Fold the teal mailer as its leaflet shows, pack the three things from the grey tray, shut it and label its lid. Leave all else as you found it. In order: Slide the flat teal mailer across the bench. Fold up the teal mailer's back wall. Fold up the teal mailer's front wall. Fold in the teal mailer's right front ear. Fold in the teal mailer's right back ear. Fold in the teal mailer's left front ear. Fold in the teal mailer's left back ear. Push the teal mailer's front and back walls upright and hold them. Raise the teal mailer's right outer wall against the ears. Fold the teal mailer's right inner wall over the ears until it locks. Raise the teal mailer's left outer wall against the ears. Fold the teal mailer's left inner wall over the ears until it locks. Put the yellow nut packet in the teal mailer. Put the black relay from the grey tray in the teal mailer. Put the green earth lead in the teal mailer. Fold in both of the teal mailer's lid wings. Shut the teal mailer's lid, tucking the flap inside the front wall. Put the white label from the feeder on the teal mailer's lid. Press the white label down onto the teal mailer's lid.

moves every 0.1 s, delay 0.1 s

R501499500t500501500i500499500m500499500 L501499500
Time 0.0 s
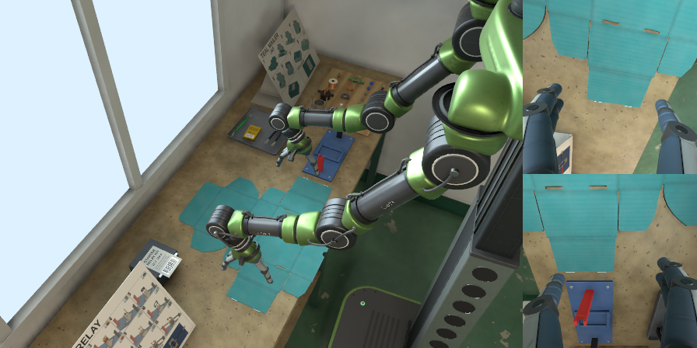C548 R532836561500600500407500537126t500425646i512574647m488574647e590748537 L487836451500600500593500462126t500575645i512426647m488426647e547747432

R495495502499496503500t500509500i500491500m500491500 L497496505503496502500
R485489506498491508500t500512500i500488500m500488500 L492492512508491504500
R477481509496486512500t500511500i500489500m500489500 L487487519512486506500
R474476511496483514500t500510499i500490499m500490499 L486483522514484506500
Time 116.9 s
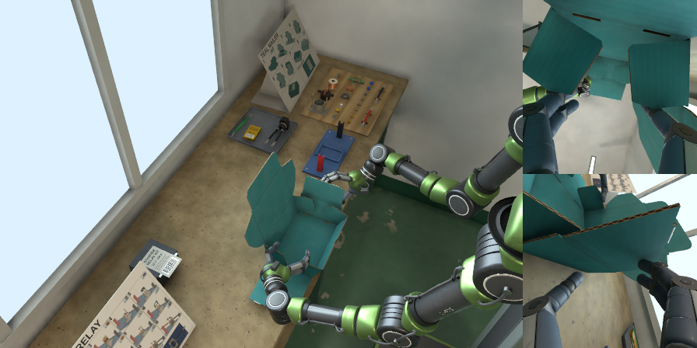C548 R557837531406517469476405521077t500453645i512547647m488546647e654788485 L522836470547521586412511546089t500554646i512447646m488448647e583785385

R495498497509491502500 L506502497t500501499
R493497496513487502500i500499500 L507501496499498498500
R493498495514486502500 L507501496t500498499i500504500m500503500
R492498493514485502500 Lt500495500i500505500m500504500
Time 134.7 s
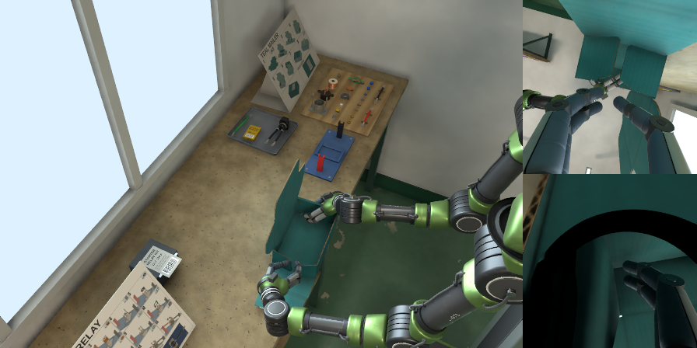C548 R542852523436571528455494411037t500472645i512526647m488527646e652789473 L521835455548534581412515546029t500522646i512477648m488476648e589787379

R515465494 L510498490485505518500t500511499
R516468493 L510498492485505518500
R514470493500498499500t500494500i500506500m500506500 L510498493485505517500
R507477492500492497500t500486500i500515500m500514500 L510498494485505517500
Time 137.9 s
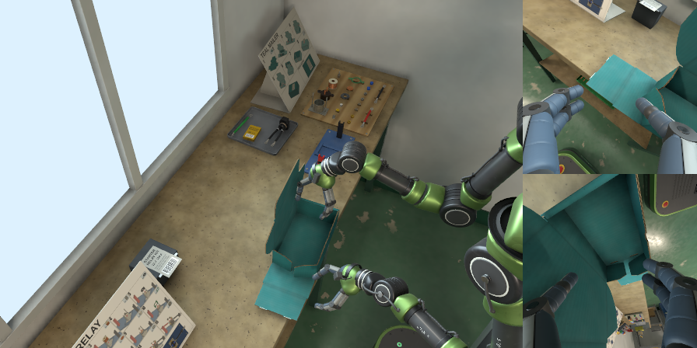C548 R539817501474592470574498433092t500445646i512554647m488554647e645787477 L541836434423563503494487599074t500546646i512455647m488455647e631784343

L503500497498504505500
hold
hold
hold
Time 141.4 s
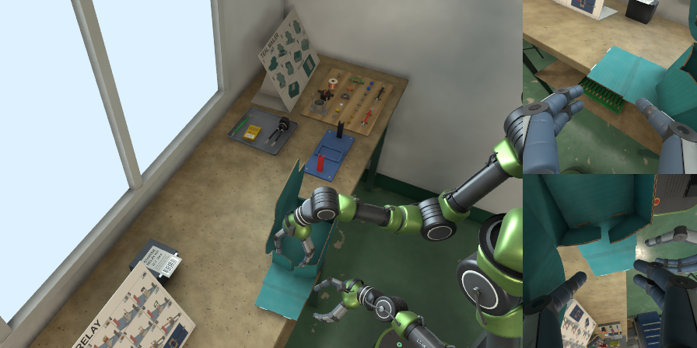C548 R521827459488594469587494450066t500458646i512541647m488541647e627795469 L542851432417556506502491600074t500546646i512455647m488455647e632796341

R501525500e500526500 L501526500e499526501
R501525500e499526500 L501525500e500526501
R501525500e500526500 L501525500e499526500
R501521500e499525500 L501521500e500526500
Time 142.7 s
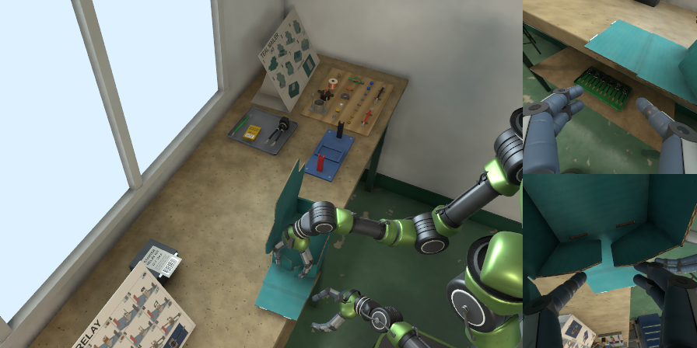C548 R522842459488594469587494450066t500458646i512541647m488541647e627811469 L542866432417556506502491600074t500546646i512455647m488455647e632813341

R507500515 L479503510
R505500511 L486503507
L493499503499499500500
L496490498495501497500
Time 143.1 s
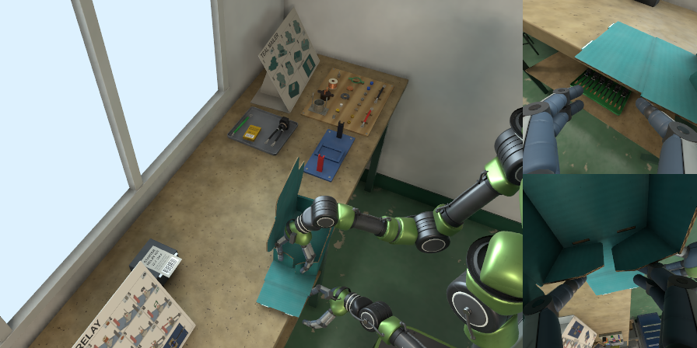C548 R523843464488594468587494450066t500458646i512541647m488541647e628812471 L535867436417556506502491600073t500545646i512455647m488455647e631815348

L494481498490503494500
L493475500487507494500
R501500500 L492474504487509497500t500502500
L492475506488509500500t500503500
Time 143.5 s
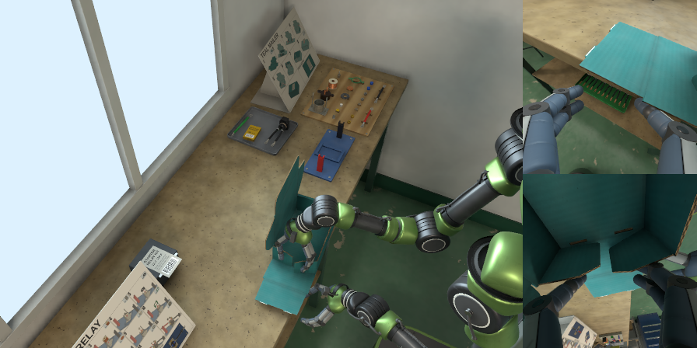C548 R524843465488594468587494450066t500458646i512541647m488541647e628812471 L534863435421561504505501600072t500544646i512455647m488455647e631815350

L492476507491507501500t500505500
L493481506495504501500t500506500
Lt500508500
Lt500503500
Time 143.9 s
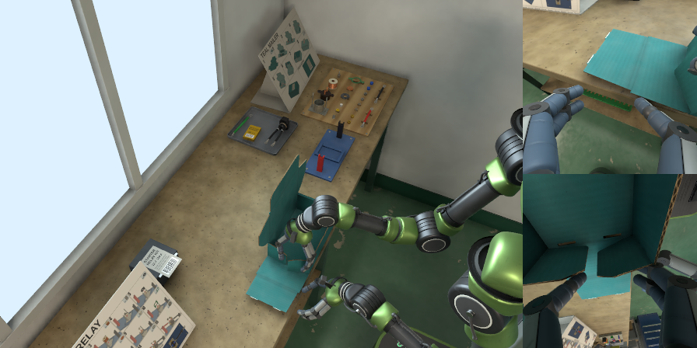C548 R524843465488594468587494450066t500458646i512541647m488541647e628812471 L531856437421562504515513598073t500545646i512455647m488455647e630816353

Lt500499500
hold
hold
L501499500
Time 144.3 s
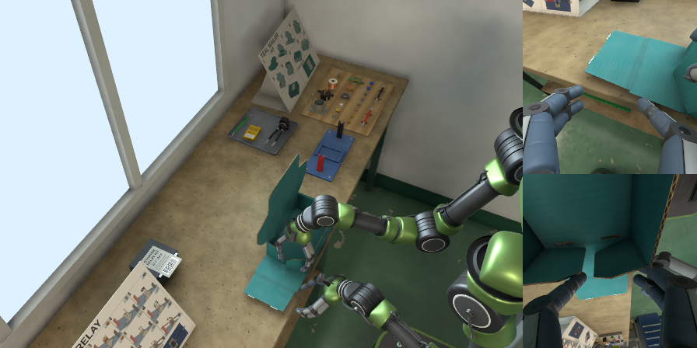C548 R524843465488594468587494450066t500458646i512541647m488541647e628812471 L531855437421562504515513598075t500547646i512455647m488455647e630816353

R500491499 L502498492499498501500
R499475498 L504495477497494501500
R499468499500504500500t500492500i500508500m500509500 L502493463496492501500
R500475503500511498500t500483500i500517500m500517500 L496492456
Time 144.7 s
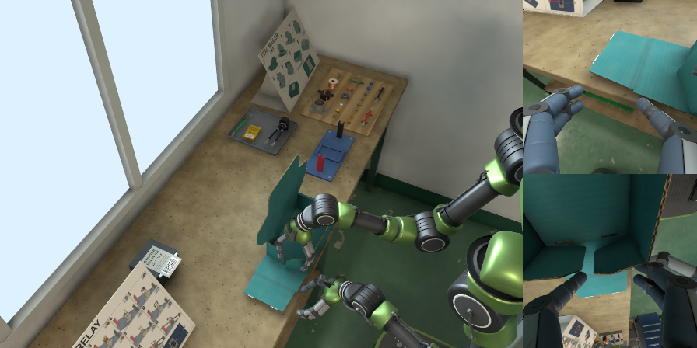C548 R523840464488594468587494450066t500458646i512541647m488541647e627812471 L531855434421561501513515598075t500547646i512455647m488455647e631816352

R500487507500518497500t500479500i500521500m500524500 L489493454498496500500
R500495510500521497500t500474499i500522500m500522500 L484494454
R500498511500522497500m500514500 L485495463
R500498511500523497500t500490499i500510499m500510499 L491497478
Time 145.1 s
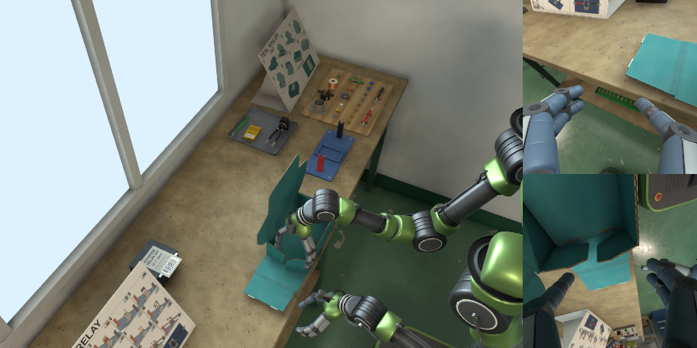C548 R523833466485594470576491436111t500435646i512563647m488564647e625811470 L528852418421561495507517598075t500547646i512455647m488455647e640814352

R501499511500523496500t500497500i500506499
R501499510500523496500
R501500510499522496500i500502500 L501499500
R501500510499522497500
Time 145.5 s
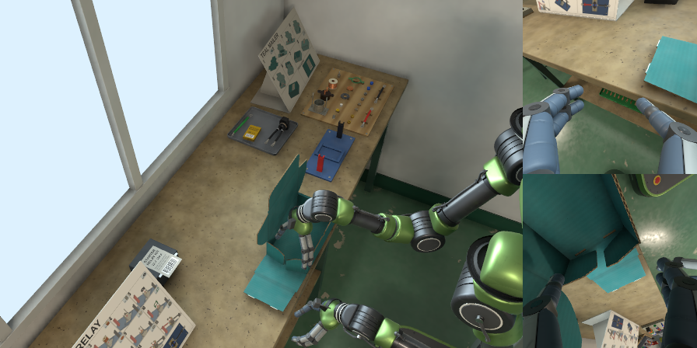C548 R523833470481595474556488418126t500425645i512574646m488574646e623810469 L526852413421561495507517598075t500547646i512455647m488455647e643813355

R502500510500523497500
R501500510500523497500
R501500510500523497500
R501501510500522497500
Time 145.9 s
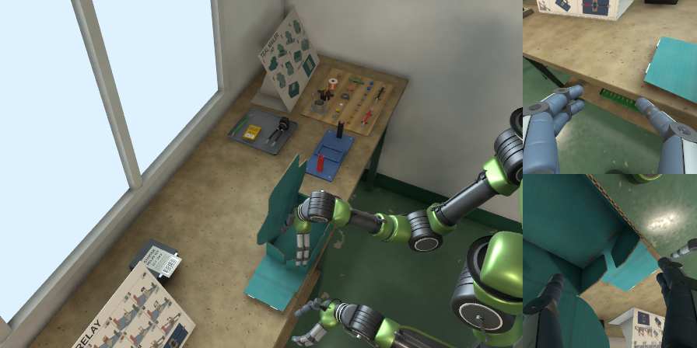C548 R523833474478595479531486406126t500425645i512574647m488574646e621809469 L526852413421561494507518598075t500547646i512455647m488455647e643813355

R502502509500522497500
R502503508500522496500
R501503508500523497500
R501504507500523497500
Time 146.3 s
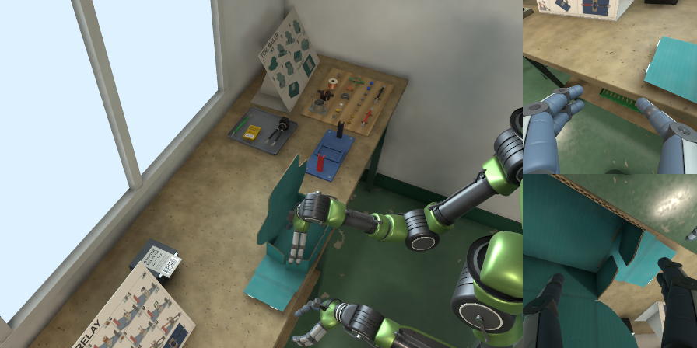C548 R523834477477596484504485401126t500425645i512574647m488574646e618807469 L526852413421561494507518598075t500547646i512455647m488455647e643813355

R501505506500523497500
R501506504500523497500
R501508502500523497500
R500509500500522497500
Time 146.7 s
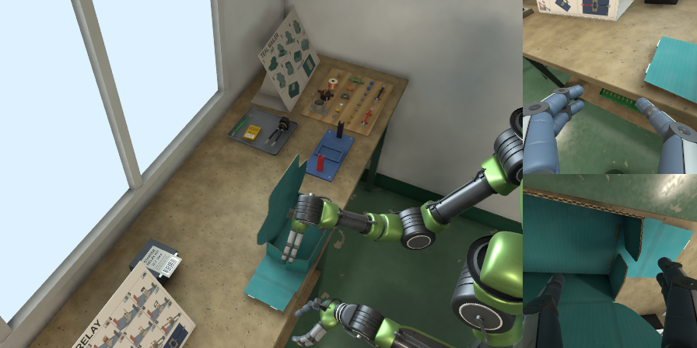C548 R523836479477597491475485404126t500425645i512574647m488574646e614804468 L526852413421561494507518598075t500547646i512455647m488455647e643813355

R500508500501518497500
hold
R501501500
R502499500500501500500
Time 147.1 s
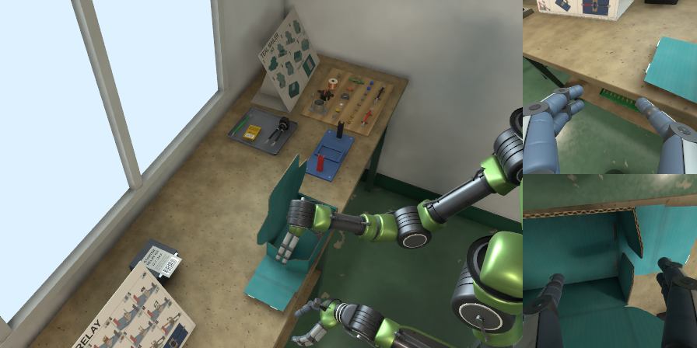C548 R523839480479598497454487412126t500425645i512574647m488574646e610802468 L526852413421561494507518598075t500547646i512455647m488455647e643813355

hold
hold
R501500500 Lt500501500i500499500m500498500
Lt500508502i500492502m500491502
Lt500519502i500481502m500483502
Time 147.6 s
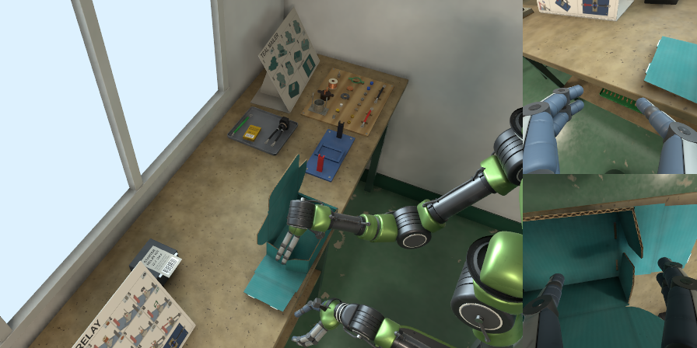C548 R523839480479598497453487413126t500425645i512574647m488574646e610802468 L526852413421561494507518598075t500547646i512455647m488455647e643813355

Lt500524500i500479500m500476500
Li500481498m500483499
R501499500 Lt500511498i500488498m500487498
hold
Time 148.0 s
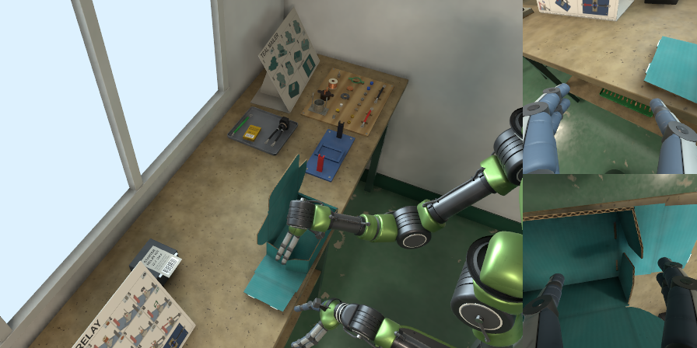C548 R523839479479598497453487413126t500425645i512574647m488574646e610802468 L526852413421561494507518598121t500570647i512433648m488432648e643813355

hold
Li500499500
R501506500 Lt500497501i500502501m500502501
R501517500 L500501501t500491503i500507502m500507502
R501527500 L499501501t500495500i500505500m500505500
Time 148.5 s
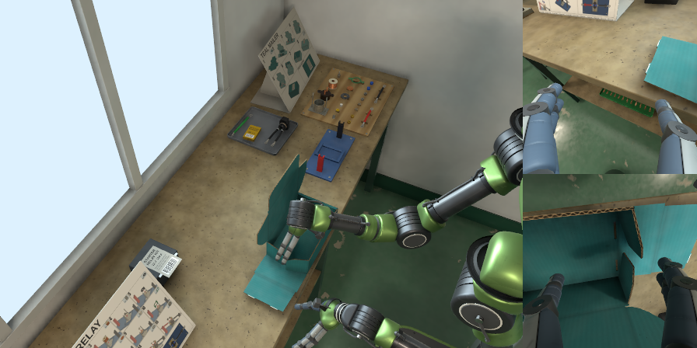C548 R523840479479598497453487413126t500425645i512574647m488574646e610802468 L526852413421561494507518598126t500574646i512426647m488426647e643813355

R501532501 L498502501t500498499
R501529501 L498501501t500500498i500501498m500501498
R501523501 L498501502t500501500i500499500m500499500
R501517500 L498501502t500493502i500505501m500505501
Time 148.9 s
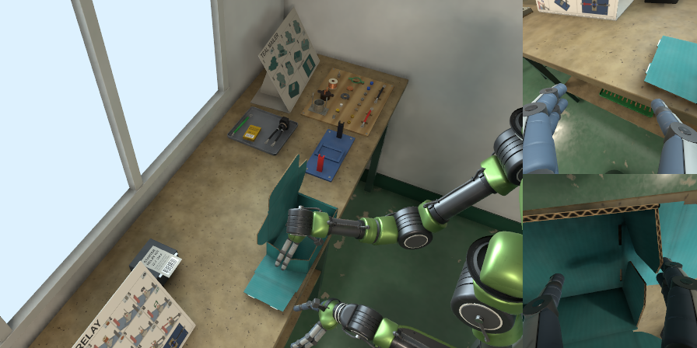C548 R523850480479598497453487413126t500425645i512574647m488574646e612803468 L525852413421561494507518598120t500569646i512432647m488432647e642814355

R501514500 L498502502t500497500i500503500m500503500
R502511501499500500500t500502501i500498501m500497501 L498502501m500503499
R503507502498500501500t500507503i500495502m500494502 L498502501t500499498i500502499m500502499
R504506504496500501500 L498502502t500497499i500503499m500504499
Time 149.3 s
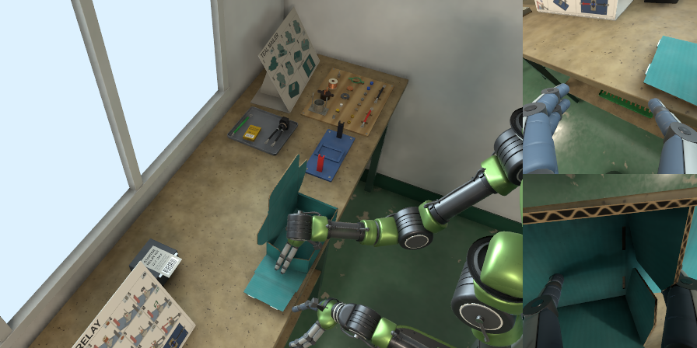C548 R522854480479598498453488412126t500424645i512574647m488574646e612803468 L524853414421561494507518598113t500565646i512436647m488435647e641814356

R504506505495500502500 L497501503t500496500i500504500m500505500
R504506505495500502500 L497501503t500495500i500504500m500505500
R504507506494500503500t500506502i500498501m500498501 L498501503t500495500i500505500m500505500
R505507506t500506502i500497501m500498501 L498502502t500495500m500505500
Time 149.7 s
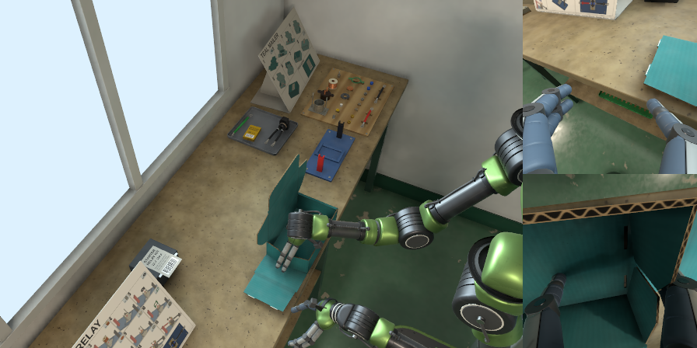C548 R523854480478598497453487413125t500427647i512570648m488569648e612803468 L523854414421561494507517598105t500561646i512439647m488440647e640814356

R505508506494499503500t500507502i500497501m500497501 L498502502t500495500i500505500m500505500
R505508506493499503500t500507502i500496501m500497501 L498502502t500495500i500505500m500506500
R505509507t500507502m500496501 L498501503t500495500i500505500m500505500
R504509506493500503500t500507502i500496501m500496501 L497501503t500495500i500505500m500506500
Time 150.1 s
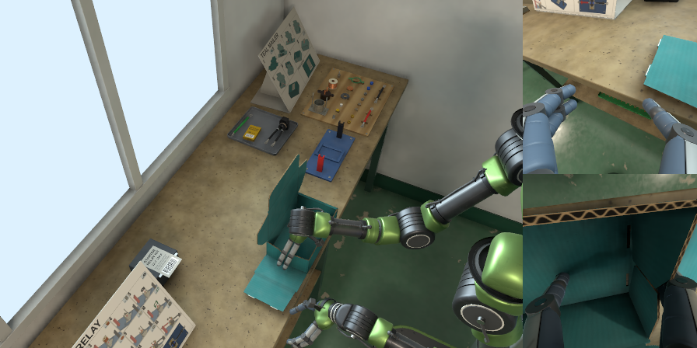C548 R524853482477597495453484413117t500432648i512567649m488566649e614804469 L522855414421561494507517598093t500555646i512445647m488446646e639815357

R504510506493500503500t500507501i500496500m500496500 L497502503t500495500i500505500
R504511506492499503500t500507501i500496500m500496500 L497502503t500495500i500505500m500506500
R504511506492499503500t500507501i500496500m500496500 L497502502t500495500i500505500m500504500
R504511505t500508501i500495500m500495500 L495503503t500495500m500504500
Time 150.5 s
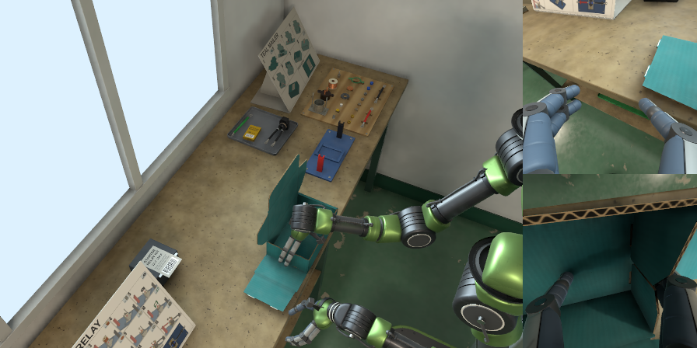C548 R525852483476597493453482414107t500438649i512562650m488561650e615805470 L521855415421561495507517598081t500550645i512451647m488452646e638815358

R503512505493499503500t500509501i500494500m500494500 L491503505499500500500t500488500i500509500m500509500
R503512505493499503500t500509500i500494500m500494500 L488503507t500483498i500513499m500513499
R503512504492499503500t500510500i500494500m500493500 L487502507t500502500i500499500m500498500
R502512503t500511500i500493500m500493500 L487501507t500509500i500495500
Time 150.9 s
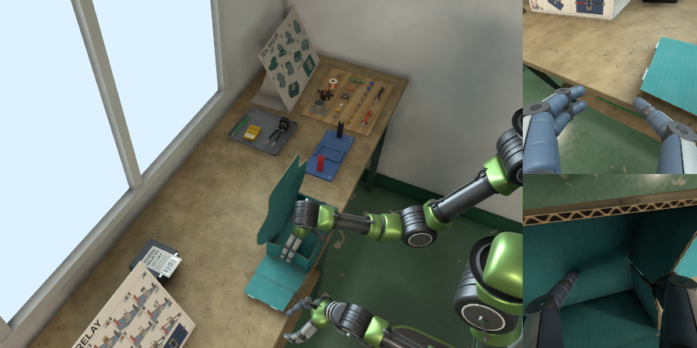C548 R526852485475596490453479414094t500445649i512556650m488555650e616806472 L519855417421561495507517598061t500538645i512460646m488461646e636816359

Rt500513499i500491499m500491499 L489499507t500513501
Rt500514499i500490499m500491499 L491499507t500510500
R500512498495499503500t500516498i500490498m500490498 L491499507t500509500
Rt500520497i500487497m500486497 L492499505t500507500
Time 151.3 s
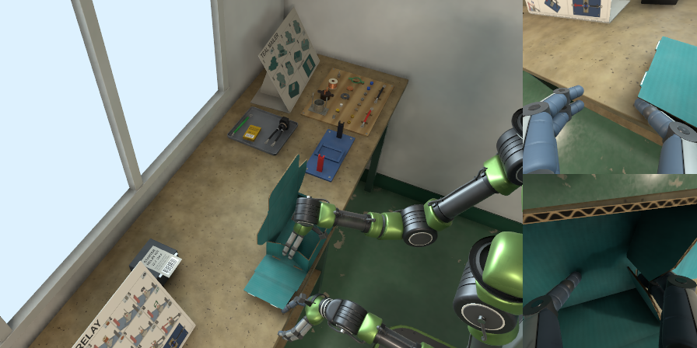C548 R526853486474596488454477415078t500452647i512547649m488546649e617806472 L515855419421561494507518598073t500545645i512455646m488455646e632817361

Rt500519497i500485497m500485497 L495499503
Ri500487498m500487498
Ri500491499m500490499 Lt500501500
Rt500502501i500494500
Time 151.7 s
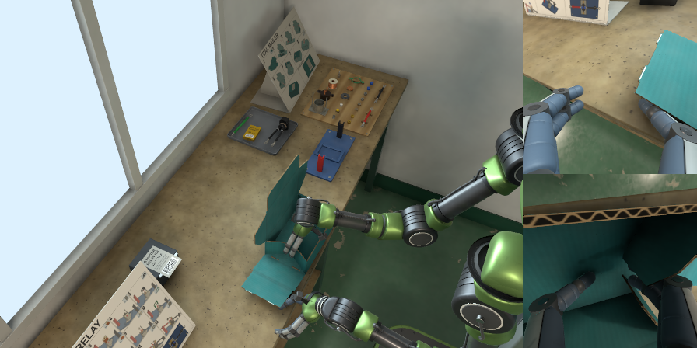C548 R526855486473595486454474415042t500473643i512532646m488531646e618807473 L513855420421561494507518598078t500550645i512455646m488455646e630818362

Rm500496500 Lt500499500
Rt500490503i500507501m500507501 Lt500498501
Rt500477503i500519501m500520501 Lt500497501
Rt500476503
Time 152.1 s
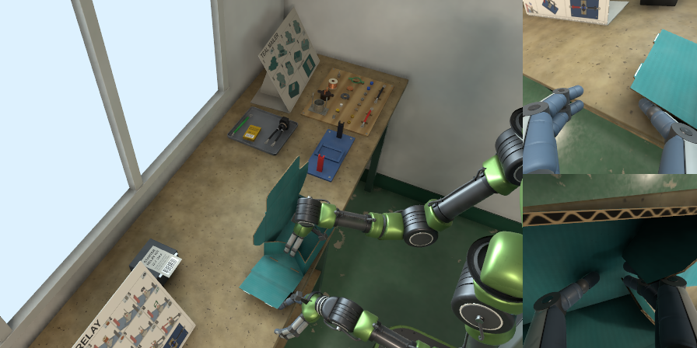C548 R526855486472595485455473415034t500477643i512528646m488527646e619807473 L513855420421561494507518598078t500550645i512455646m488455646e630818362

Rt500499502i500492500m500492500 Lt500497500
Rt500481502i500506500m500506500
Rt500502501i500486499m500485499 Lt500498499
hold
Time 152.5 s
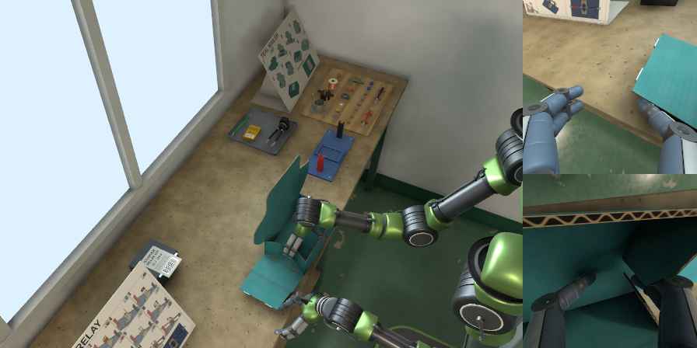C548 R525854485472595485455473415048t500472644i512537648m488537647e618807473 L513855420421561494507518598075t500547646i512455646m488455646e630818362

hold
R502506500m500494500
R502507499 L501499501
R501507499t500497501 L502498510500502500500t500501500
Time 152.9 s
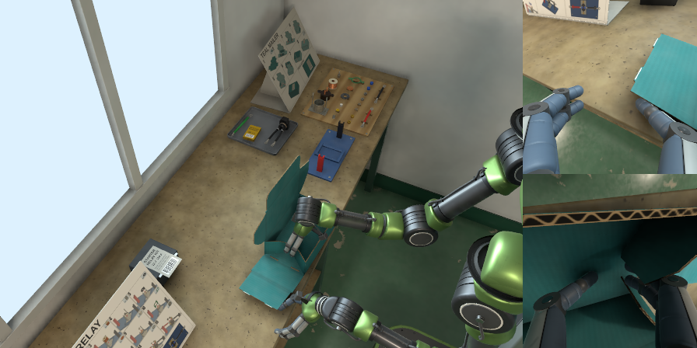C548 R526854486472595485455473415036t500475644i512529647m488528646e619807473 L513855420421561494507518598073t500545645i512455646m488455646e630818362

L504497522500504500500
L506497529500507502500
L507496531500510504500
L507497529499514507500
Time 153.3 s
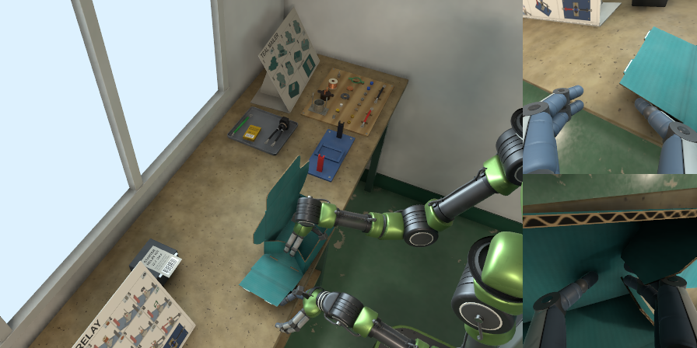C548 R526854486472595485455473415035t500475644i512528647m488527647e618807473 L514854426421561497511518598073t500545645i512455646m488455646e628818362

L508496526499516509500t500502500
R502507498 L509497526499517510500t500505500
L508496525498517510500t500505500
L505495522497518509500t500505500
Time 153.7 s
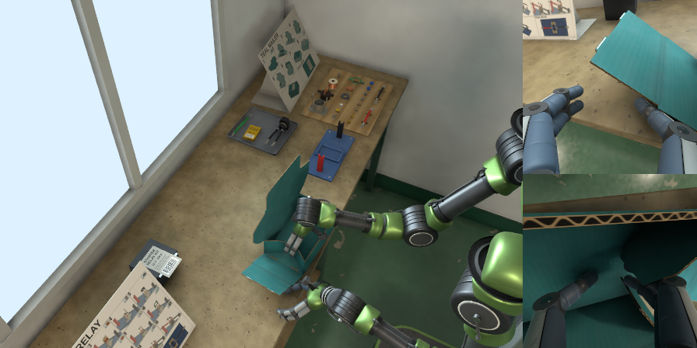C548 R525854486472595486455473415036t500475644i512528647m488527647e618807473 L517853435416553511526521594072t500544645i512455646m488455646e628818361

L502494519495518508500
L498492516493518507500
L495490514491517506500t500503500
L492488513490517505500
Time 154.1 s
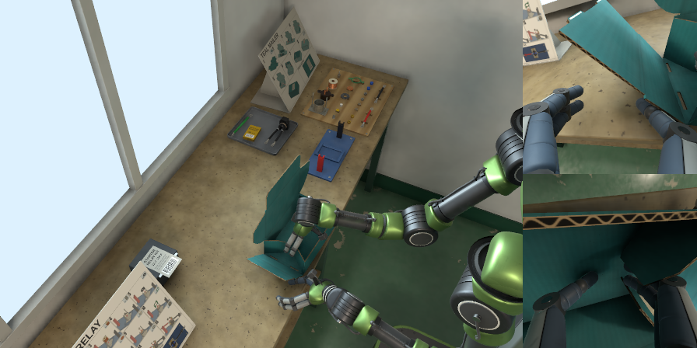C548 R526854486472595486455473415035t500475644i512528647m488527647e618807473 L518851443415545527543530585074t500546646i512455646m488455646e627818362

L491488512490516504500
L493491509493512503500
L496494505
Lt500499500
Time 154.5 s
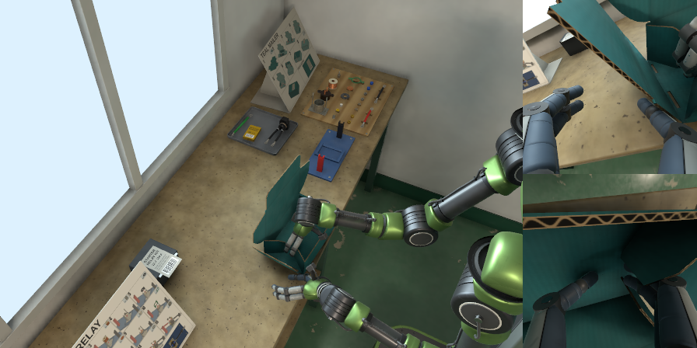C548 R526854486472595485455473415035t500475644i512528647m488527647e618807473 L516848447419544539557542571076t500548646i512455646m488455646e623819366

hold
hold
R503507500495502501500 L498497504499505503500t500499500
R503507502492503502500t500501501i500496499m500496499 L497495507497511506500t500499500
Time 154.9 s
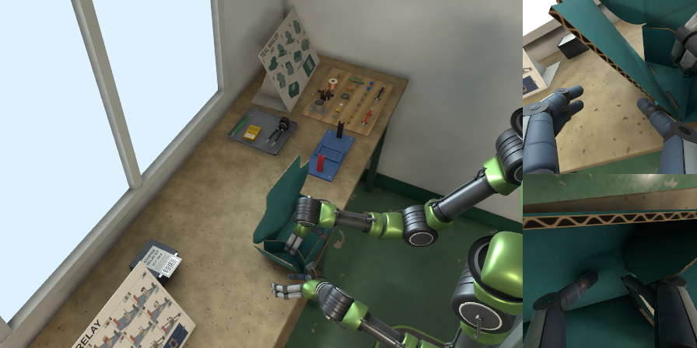C548 R526854486472595485455473415035t500475644i512528647m488527647e619807473 L515847447420544540558543569076t500548646i512455646m488455646e622819366

R504508504490504503500t500509499i500490498m500490498 L495494510496515509500t500499500
R504508504490504503500t500516495i500484495m500484495 L495494511496516510500t500499500
R503507502492500503500t500516494i500485495m500485495 L495494512496516510500t500499500
R503505503494496503500t500513496i500486496m500486496 L496494511496517510500t500499500
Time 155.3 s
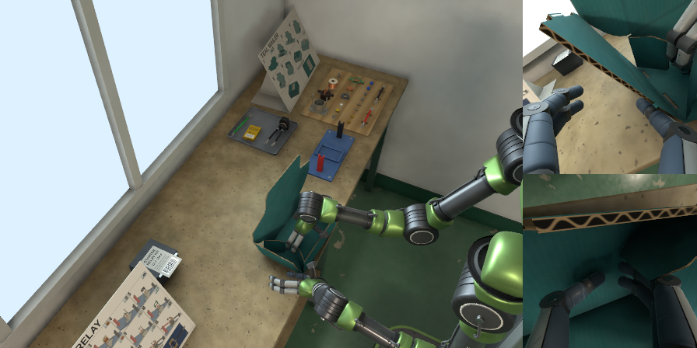C548 R526856488468592477452464420011t500488640i512516643m488515644e620808475 L514845451424538552564552556074t500546645i512455646m488455646e620820368

R504501503496492503500t500508498i500490498m500491498 L497493511496517510500
R505500503497490503500t500503501i500495500m500495500 L497493510497517510500
R504500504497489503500t500505499i500494499m500494499 L498494509497516511500
R503501504497489502500t500504500i500496500m500495500 L498495509497516512500
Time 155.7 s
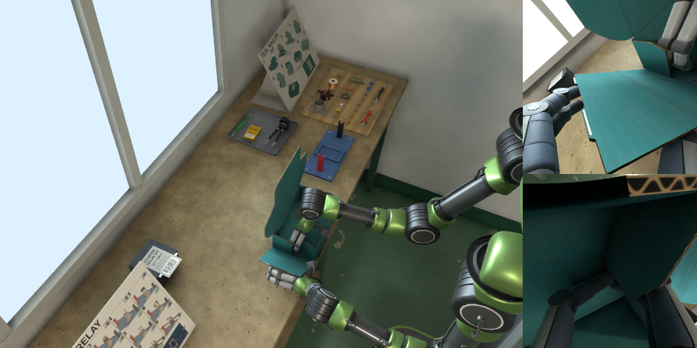C548 R527857488468590470461458418000t500496638i512507642m488506642e623809476 L512843455432531566567563540074t500546645i512455646m488455646e616820371

R503501504498489502500t500490507i500507505m500506505 L499496509497516512500
R503501503498488502500t500492507i500504505m500504504 L499496509497516513500
R503502503498487503500t500494506i500508504m500501503 L499496509498516513500
R503504503499485504500t500496504m500497501 L499497509498516513500
